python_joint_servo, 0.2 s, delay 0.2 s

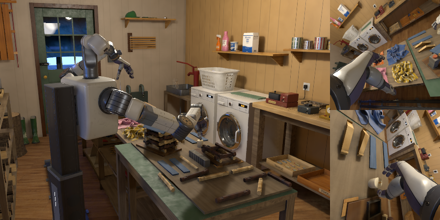R joints 61 16 -56 59 50 -57 -15, 734 -83 86, 15 -15 -98, 71 71 0, 52, tips 15 13 125, 24 80 125, 6 81 125, -10 40 66, -21 39 59. L joints 107 76 -68 110 -94 93 -147, 480 380 436, 0 0 -100, -100 0 0, 96, tips 15 12 123, 21 -106 124, 4 -106 125, -13 -107 122, -28 -104 102. Torso joints 753. Base. Camera -593 -1330 685, 62 75 -23, 77 -64 0
right.servo_j([1.066, 0.272, -0.973, 1.036, 0.876, -0.994, -0.264])
right.gripper.move(0.052)
right.move_thumb(0.015, 0.013, 0.125)
right.move_index(0.024, 0.080, 0.125)
right.move_middle(0.006, 0.081, 0.125)
right.move_ring(-0.010, 0.040, 0.066)
right.move_little(-0.021, 0.039, 0.059)
left.servo_j([1.861, 1.330, -1.191, 1.919, -1.637, 1.630, -2.569])
left.gripper.move(0.096)
left.move_thumb(0.015, 0.012, 0.123)
left.move_index(0.021, -0.106, 0.124)
left.move_middle(0.004, -0.106, 0.125)
left.move_ring(-0.013, -0.107, 0.122)
left.move_little(-0.028, -0.104, 0.102)
torso.move(0.753)
base.move(0.000, 0.000, 0.000)

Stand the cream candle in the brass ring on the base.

right.servo_j([1.056, 0.271, -0.974, 1.034, 0.871, -0.983, -0.262])
right.gripper.move(0.053)
right.move_index(0.024, 0.081, 0.125)
right.move_ring(-0.010, 0.040, 0.065)
